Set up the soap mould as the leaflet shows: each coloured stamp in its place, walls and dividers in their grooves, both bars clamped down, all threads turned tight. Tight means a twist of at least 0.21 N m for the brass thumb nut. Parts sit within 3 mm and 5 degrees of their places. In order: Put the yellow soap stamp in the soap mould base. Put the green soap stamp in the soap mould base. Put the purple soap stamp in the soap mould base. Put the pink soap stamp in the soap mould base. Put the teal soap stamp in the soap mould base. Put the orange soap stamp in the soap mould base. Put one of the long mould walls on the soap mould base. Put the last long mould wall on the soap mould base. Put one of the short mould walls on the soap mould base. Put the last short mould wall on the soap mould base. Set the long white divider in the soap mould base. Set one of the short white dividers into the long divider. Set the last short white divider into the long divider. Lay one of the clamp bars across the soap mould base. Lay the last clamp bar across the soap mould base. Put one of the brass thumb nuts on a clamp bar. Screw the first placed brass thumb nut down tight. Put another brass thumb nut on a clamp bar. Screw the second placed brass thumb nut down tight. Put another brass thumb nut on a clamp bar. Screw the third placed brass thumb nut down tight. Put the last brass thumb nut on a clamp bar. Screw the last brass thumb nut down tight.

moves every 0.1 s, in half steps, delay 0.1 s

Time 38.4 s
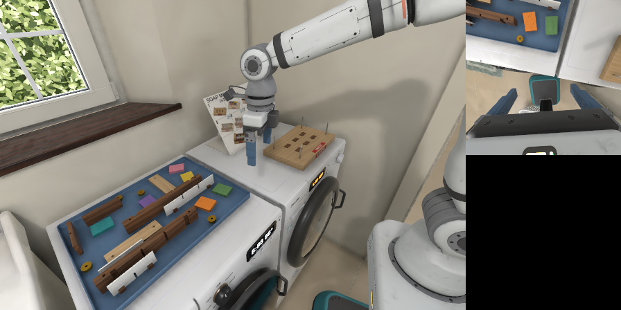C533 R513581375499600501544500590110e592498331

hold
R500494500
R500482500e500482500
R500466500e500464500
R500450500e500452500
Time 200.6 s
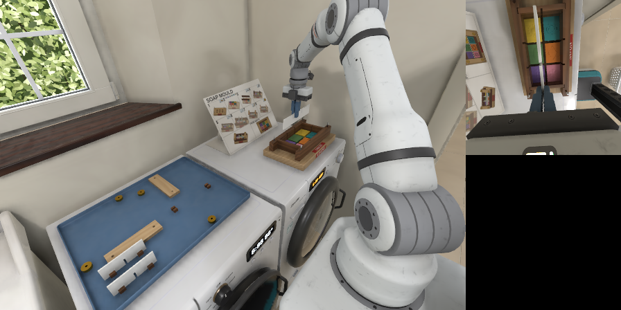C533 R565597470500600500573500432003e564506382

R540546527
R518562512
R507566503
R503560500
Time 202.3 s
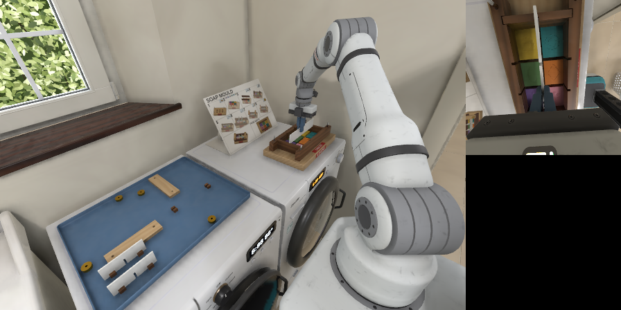C533 R572619476500600500573500432003e568519392

hold
hold
R500516500
R500532500
R500542500
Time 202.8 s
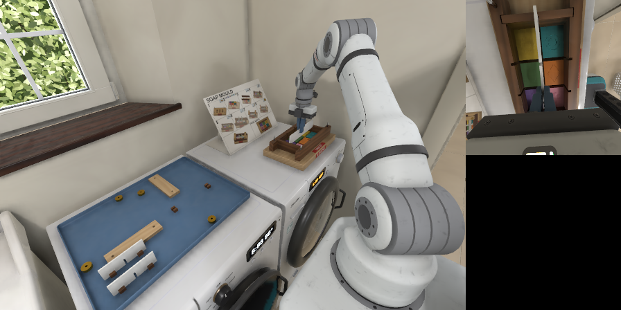C533 R572620476500600500573500432003e568519393

R500538500
R501528498
R501520498
hold
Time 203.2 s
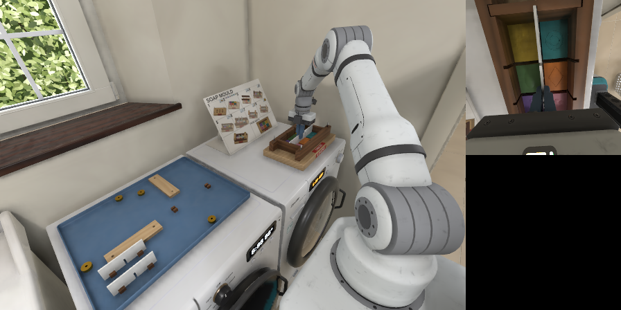C533 R572628476500600500573500432003e568523395

R500506500
hold
hold
R500506500500500500510
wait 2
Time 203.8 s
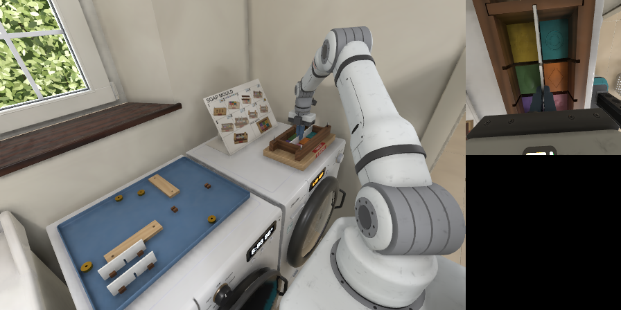C533 R572628476500600500573500432003e568523395

hold
hold
hold
hold
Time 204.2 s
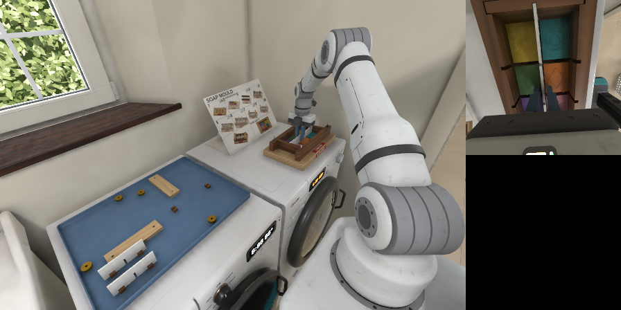C533 R572629476500600500573500432013e568524395

R500478500
R497456497500500500503
R486434486
R470432468
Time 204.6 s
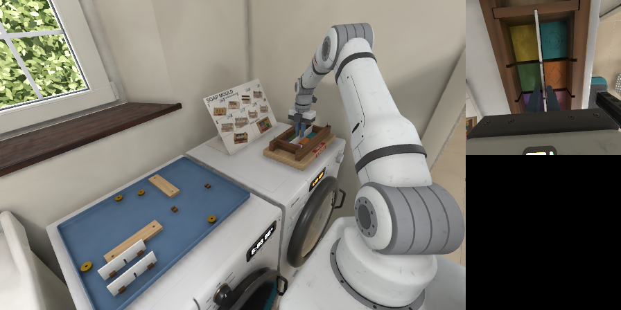C533 R572624475500600500573500432013e568521394

R447446444
R429470425
R418490413
R415498414
